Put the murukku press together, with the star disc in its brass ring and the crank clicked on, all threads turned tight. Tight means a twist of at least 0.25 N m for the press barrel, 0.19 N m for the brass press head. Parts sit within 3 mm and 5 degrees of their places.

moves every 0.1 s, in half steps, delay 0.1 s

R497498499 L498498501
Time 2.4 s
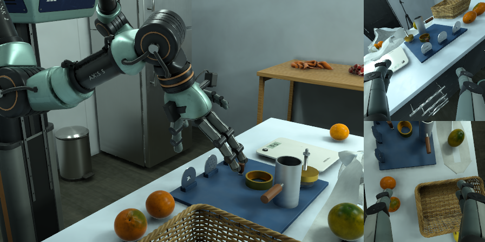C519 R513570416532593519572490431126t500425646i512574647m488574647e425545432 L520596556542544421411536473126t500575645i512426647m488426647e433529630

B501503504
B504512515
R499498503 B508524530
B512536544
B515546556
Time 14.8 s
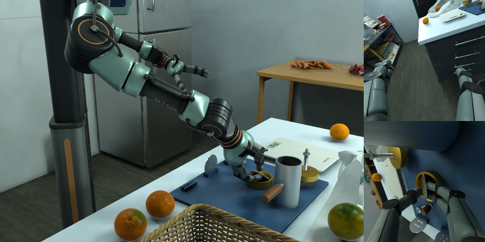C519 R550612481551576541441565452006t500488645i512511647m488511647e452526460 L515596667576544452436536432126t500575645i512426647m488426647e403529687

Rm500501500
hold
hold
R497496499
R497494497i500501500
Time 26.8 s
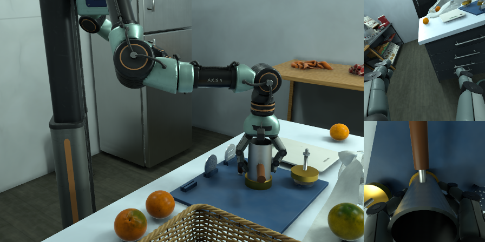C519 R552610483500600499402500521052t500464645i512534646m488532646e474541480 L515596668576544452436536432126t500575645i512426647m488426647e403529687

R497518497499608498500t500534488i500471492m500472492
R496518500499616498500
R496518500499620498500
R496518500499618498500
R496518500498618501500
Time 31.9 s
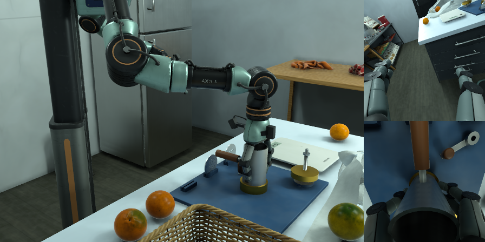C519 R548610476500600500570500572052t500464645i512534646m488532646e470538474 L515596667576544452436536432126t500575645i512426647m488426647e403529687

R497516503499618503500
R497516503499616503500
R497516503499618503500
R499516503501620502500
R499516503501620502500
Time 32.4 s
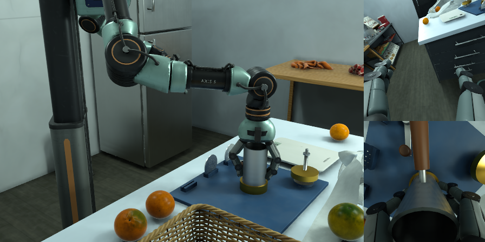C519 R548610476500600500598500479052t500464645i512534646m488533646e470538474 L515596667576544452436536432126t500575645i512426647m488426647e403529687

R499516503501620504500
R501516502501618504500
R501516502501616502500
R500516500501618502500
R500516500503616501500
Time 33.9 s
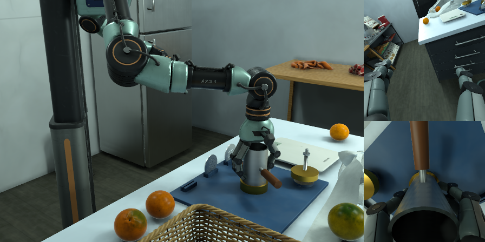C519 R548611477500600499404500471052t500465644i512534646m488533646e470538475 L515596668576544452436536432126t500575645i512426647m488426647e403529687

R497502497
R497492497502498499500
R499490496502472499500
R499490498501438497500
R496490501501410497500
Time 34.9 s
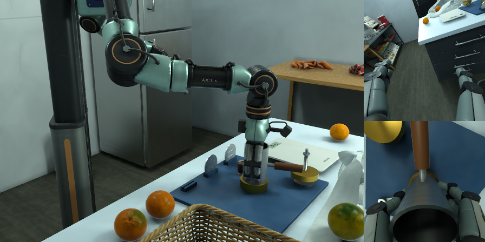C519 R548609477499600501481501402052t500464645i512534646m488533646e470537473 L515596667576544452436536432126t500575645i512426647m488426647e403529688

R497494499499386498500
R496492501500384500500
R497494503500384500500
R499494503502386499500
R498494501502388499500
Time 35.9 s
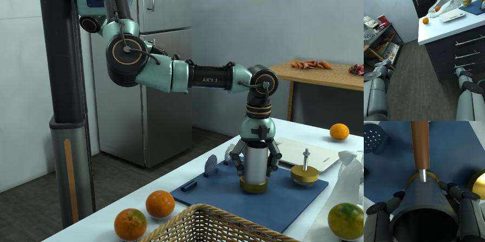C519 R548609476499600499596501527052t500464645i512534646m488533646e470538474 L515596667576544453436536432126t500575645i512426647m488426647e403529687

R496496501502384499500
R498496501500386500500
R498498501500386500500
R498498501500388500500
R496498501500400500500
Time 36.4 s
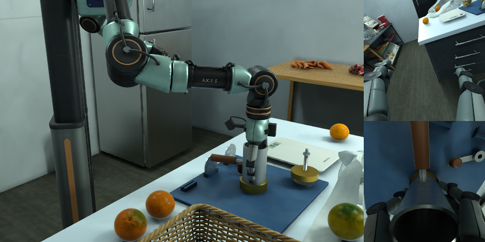C519 R548610476500600500527500596052t500464645i512534646m488533646e470538474 L515596667576544453436536432126t500575645i512426647m488426647e403529687

R496498501500416500500
R498506501500450500500
R498514501
R496514500
R494514500498500501500
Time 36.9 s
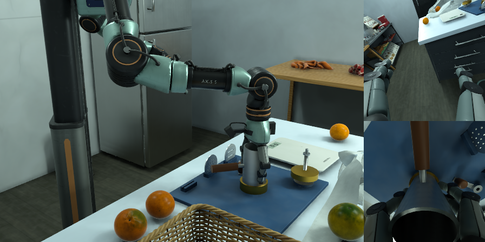C519 R548611477500600500478500598052t500465644i512534646m488533646e470538474 L515596667576544452436536432126t500575645i512426647m488426647e403529687

hold
hold
R496514500500534500500
R496514500498568501500
R496516500498594501500
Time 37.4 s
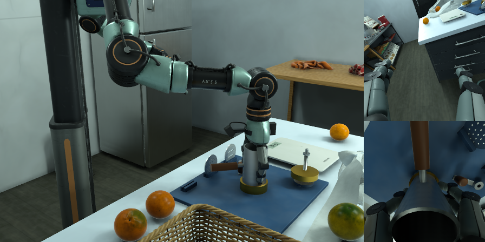C519 R548611476500600500492500600052t500465644i512534646m488533646e470538474 L515596667576544452436536432126t500575645i512426647m488426647e403529687

R496516500498608501500
R496516500498616501500
R496516501498616501500
R496518501498618501500
R496520501499620503500
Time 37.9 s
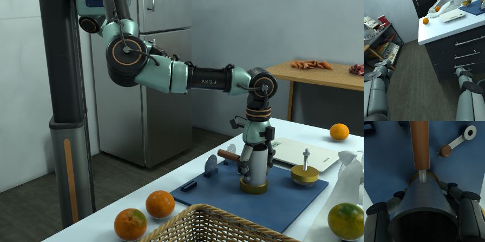C519 R548611476500600500576500565052t500464644i512534646m488532646e470538475 L515596667576544452436536432126t500575645i512426647m488426647e403529687

R496522501499618503500
R497524503499618503500
R497526503501618502500
R499530503501618504500
R499532503501620504500
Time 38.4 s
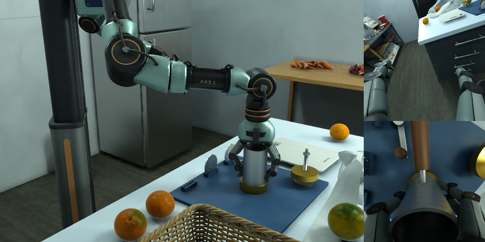C519 R548611476501600500595499470052t500464644i512534646m488532646e470538475 L514596668576544452437536432126t500575645i512426647m488426647e403529687

R499534503501618504500
R499534503501616504500
R501536502501618504500
R500536500503618503500
R500536500503618503500
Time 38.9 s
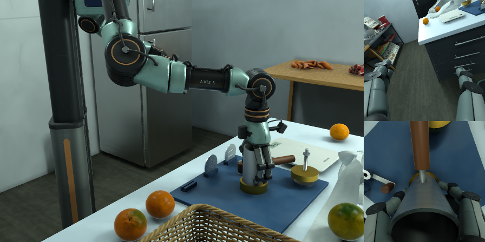C519 R548611476501600499523499403052t500464644i512534646m488533646e470539475 L514596668576544452437536432126t500575645i512426647m488426647e403529687

R500534500503618503500
R500534500503618503500
R499534498503620501500
R499534498503616501500
R499534498504604500500
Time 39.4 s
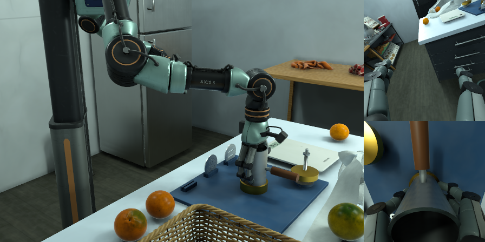C519 R548611477501600499430500429052t500465644i512534646m488533646e470539475 L514596668576544452437536432126t500575645i512426647m488426647e403529687

R499534496504588500500
R495534498504556500500
R491534499503526501500
hold
R492532501
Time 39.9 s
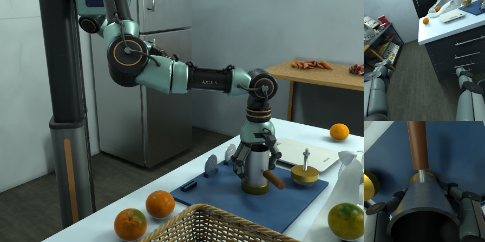C519 R549612476501600499405500470052t500465644i512534646m488533646e471539476 L515596668576544452437536432126t500575645i512426647m488426647e403529687

R492530501
R494516500
R497504499t500525493i500477495m500478495
R499500498t500509499i500492499m500493499
R497500499t500499500i500501500m500501500
Rt500498500i500502500m500502500
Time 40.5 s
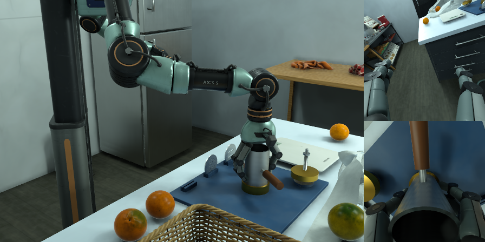C519 R549611476500600500404500471053t500464644i512535646m488534646e471539475 L515596667576544452436536432126t500575645i512426647m488426647e403529688

R496500501t500497500i500503500m500503500
R496500501502500499500t500497500i500503500m500504500
Rt500488500i500512500m500513500
R497500499t500483501i500516500m500514500
Rt500484500i500516499m500511500
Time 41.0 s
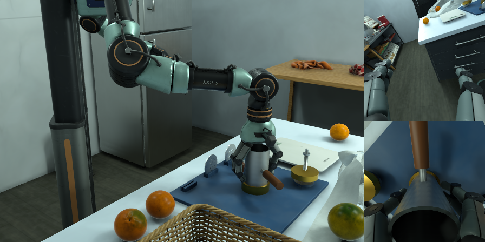C519 R549611477500600500404500472071t500455644i512543646m488543646e470538475 L515596667576544452436536432126t500575645i512426647m488426647e403529688

Rt500489500i500507500
Rt500494500i500500501
R497494499500490500500i500497500
R497486499500476500500t500500501i500497500
R497464499499474498500t500504501
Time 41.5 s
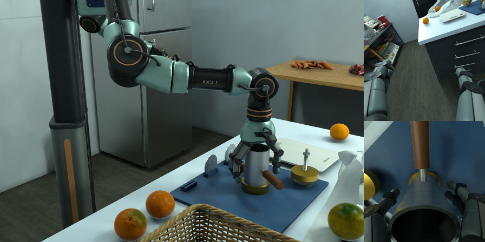C519 R549611476500600500405500467093t500440645i512552646m488550646e470538475 L515596667576544452436536432126t500575645i512426647m488426647e403529687

R497438499t500507500
R498414501500496500500
R498402501t500502500i500499500
R512408502500484500500t500501500i500498500m500498500
R527424504500458500500t500506500i500494500m500495500
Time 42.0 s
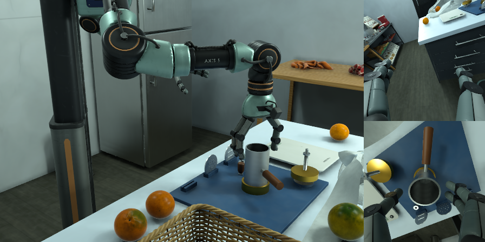C519 R549592476501600500409501458087t500447645i512551646m488550646e470531466 L515596667576544452436536432126t500575645i512426647m488426647e403529687

R542452507501430502500t500503500i500498500m500498500
R544474508501412502500t500501500i500501500m500501500
R544488508500402500500
R542494509500400500500
R540498508500400500500
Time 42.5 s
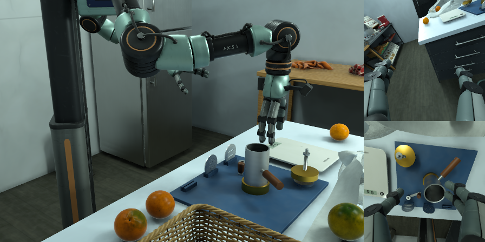C519 R560583478500600501458500409083t500449645i512549646m488549646e479531469 L515596667576544452436536432126t500575645i512426647m488426647e403529687

R538498508499398498500
R537500507499398498500
R540502508500398500500
R542506507500398500500
R542508507500398500500
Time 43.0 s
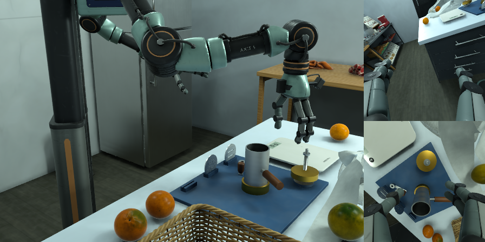C519 R570583480499600501545501411083t500449645i512550646m488549646e491534479 L515596667576544453436536432126t500575645i512426647m488426647e403529687

R542512507499400498500
R542516509499400498500
R535522507499410498500
R526524505500428500500
R513522501500454500500
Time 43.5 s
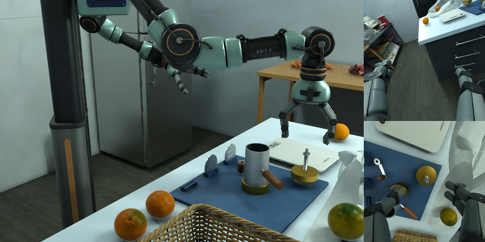C519 R581588482499600500596501473083t500449645i512550646m488549646e501532489 L515596667576544452436536432126t500575645i512426647m488426647e403529687

R504516500
hold
R496502500499500498500
hold
R497498499
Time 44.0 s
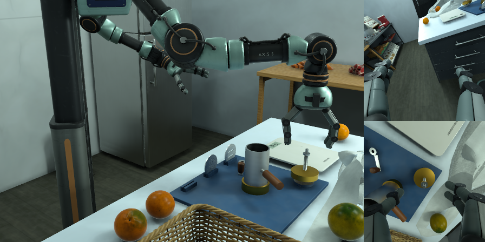C519 R582591482499600500599501488083t500449645i512550646m488549646e504532491 L515596667576544452436536432126t500575645i512426647m488426647e403529687

hold
hold
R498512501500504500500
R498528501500508500500
R496552501
R498570501
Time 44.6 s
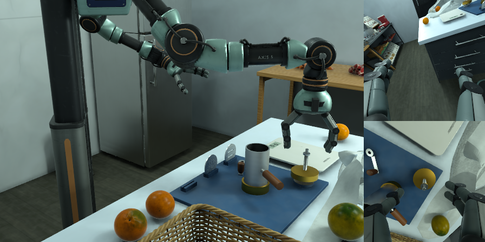C519 R582595482499600500599501484083t500449645i512550646m488549646e504532492 L515596667576544452436536432126t500575645i512426647m488426647e403529687

R498572501
R498560501t500504500i500495500m500495500
R498544501501502497500t500505500i500494500m500494500
R497532499
R497520499t500503500i500495500m500495500
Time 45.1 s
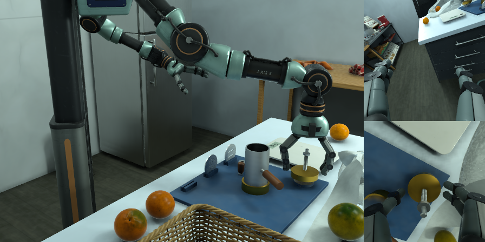C519 R582611483500600501599501483076t500453645i512545646m488545646e507532496 L515596667576544452436536432126t500575645i512426647m488426647e403529687

R497508499i500495500m500495500
R498502501i500495500m500495500
Rt500503500i500495500m500495500
Rt500505500i500495500m500495500
Rt500505500i500495500m500500501
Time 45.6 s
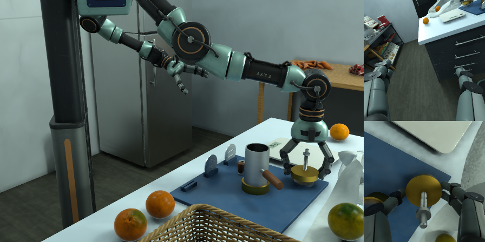C519 R583613482500600501599500483066t500456645i512539646m488539646e508531497 L515596667576544452436536432126t500575645i512426647m488426647e403529687

Rt500506500m500496500
Rt500520497i500486498m500485498
Rt500532492i500475495m500474494
R497498499t500535490i500472493m500471493
Rt500536489i500470492m500470492
R497498499i500470493
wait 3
R497490497
R497480497500494500500
R495458498500466500500
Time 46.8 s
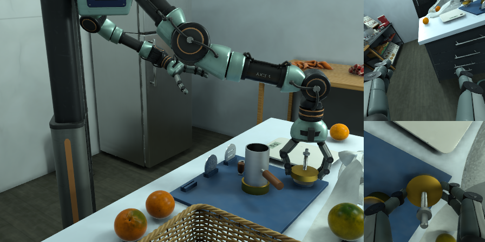C519 R582613482500600500599500484061t500459645i512538646m488538646e507532497 L515597667576544452436536432126t500575645i512426647m488426647e403529687

R491440499500434500500
R485434500500412500500
R480436497500402500500
R476444494500400500500
R474448495500398500500
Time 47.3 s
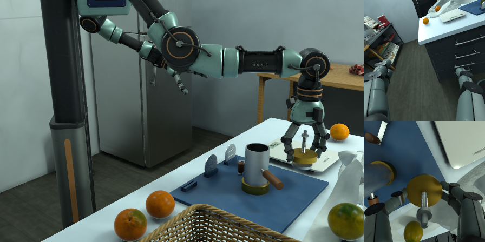C519 R579599482500600500588500548061t500459645i512538646m488538646e501534491 L515596667576544452436536432126t500575645i512426647m488426647e403529687

R472454494500396500500
R470456495500396500500
R467460494501400502500
R465460495501398502500
R464464495500400500500
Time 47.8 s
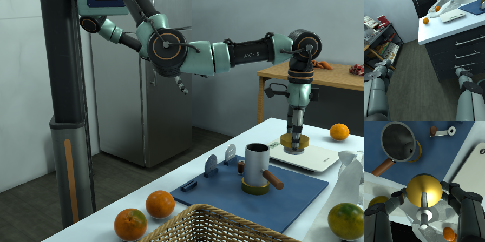C519 R572588480500600500516500599061t500459645i512538646m488538646e493535483 L515596667576544452436536432126t500575645i512426647m488426647e403529687

R461466494500398500500
R459468490500396500500
R458468491500398500500
R453468491500396500500
R451472492500400500500
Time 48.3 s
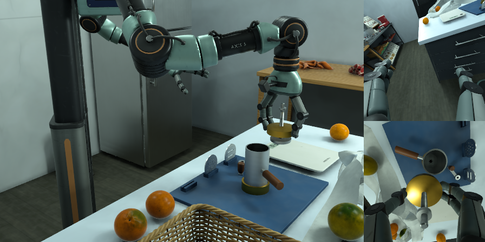C519 R562580478500600499431501572061t500459645i512538646m488538646e484532473 L515596667576544452436536432126t500575645i512426647m488426647e403529687

R447478491500404500500
R444484490501408502500
R454498493501426502500
R467510494500448500500
R484514498500472500500
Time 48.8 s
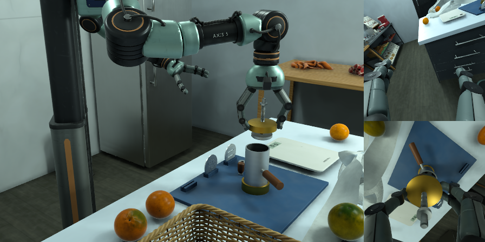C519 R550578476500600499400500503061t500459645i512538646m488538646e473522459 L515596667576544452436536432126t500575645i512426647m488426647e403529687

R494510500
hold
R498498501500500500500
hold
hold
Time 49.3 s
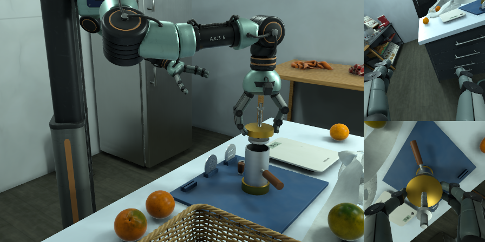C519 R549580476500600500400500495061t500459645i512538646m488538646e471522458 L515596667576544452436536432126t500575645i512426647m488426647e403529687

R496500500
R496506500
R496516500502500499500
R496522500
R496528500
R496530500
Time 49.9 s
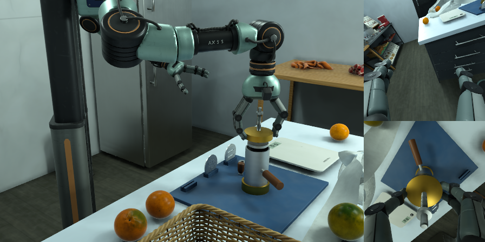C519 R549583476500600500400500495061t500459645i512538646m488538646e471523459 L515596667576544452436536432126t500575645i512426647m488426647e403529687

R496528501
R498526501
R498518501
R497510499
hold
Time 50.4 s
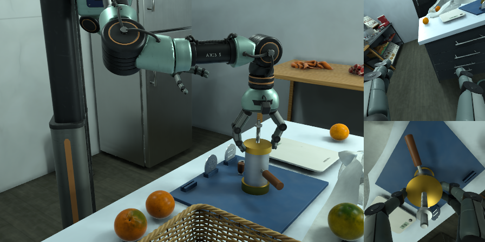C519 R549591476500600500400500495061t500459645i512538646m488538646e470528463 L515596667576544452436536432126t500575645i512426647m488426647e403529687

hold
hold
R498504501
R498506501500506500500
R498508501500532500500
R498508501500564500500
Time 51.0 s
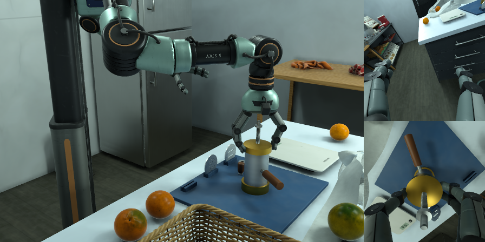C519 R549591476500600500400500496061t500459645i512538646m488538646e470529464 L515596667576544452436536432126t500575645i512426647m488426647e403529687

R498508501500590500500
R498510501502608499500
R498510501502616499500
R498508501500618500500
R498510501500616500500
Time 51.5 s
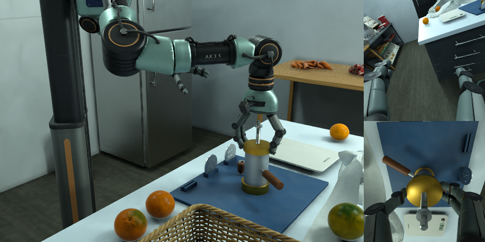C519 R549592476500600500427500568061t500459645i512538646m488538646e470529464 L515596667576544452436536432126t500575645i512426647m488426647e403529687

R498510501500618500500
R497508499500618500500
R497508499500616500500
R497510499500618500500
R497510499500618500500
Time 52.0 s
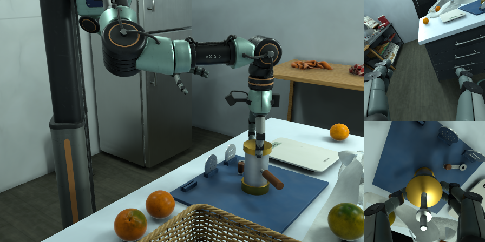C519 R549592476500600500519500598061t500459645i512537646m488538646e470529464 L515596667576544452436536432126t500575645i512426647m488426647e403529687

R497508499500618500500
R497508499500620500500
R497510499501618502500
R497510499501616502500
R497508499501618502500
